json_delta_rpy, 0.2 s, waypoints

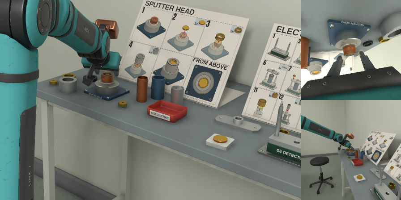R 691 469 75, 63 47 -63, -60 80 0, 53. Camera -289 -718 600, 66 66 -37, 72 -69 5

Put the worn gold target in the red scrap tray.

{"arm": {"position": {"x": 0.0, "y": 0.3, "z": -0.6}, "grip": 0.12}}
